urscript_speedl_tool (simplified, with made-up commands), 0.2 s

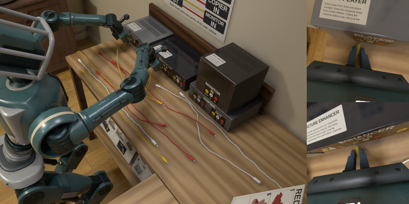R 36 948 1128, 33 85 42, 56 18 -81, 11. L -142 948 1376, 33 85 41, 57 17 -81, 10. Base. Camera 993, 1 73 68, 100 -2 0

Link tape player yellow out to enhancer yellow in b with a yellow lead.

right: speedl(in_tool([0.039, 0.000, 0.020, 0.00, 0.00, 0.00]), a=5)
right: rq_move(255)
left: speedl(in_tool([0.039, -0.001, 0.022, 0.01, -0.01, -0.01]), a=5)
left: rq_move(255)
set_base([-0.002, 0.000, 0.00])
